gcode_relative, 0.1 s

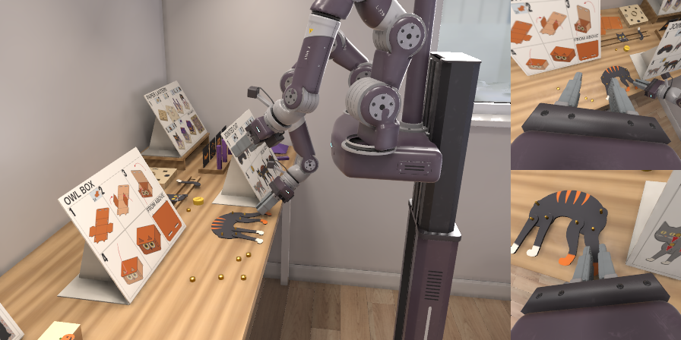R 379 -138 822, 66 28 -70, 39 -92 0, 15. L 371 170 1132, 67 -34 -66, -46 -89 0, 50. Base. Camera 135 1295 1478, 17 -93 -33, -98 -18 0

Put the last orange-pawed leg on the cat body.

T1 G91 G1 X0.6 Y0.1 Z0.4 A0.0 B0.0 C0.0 S29.7
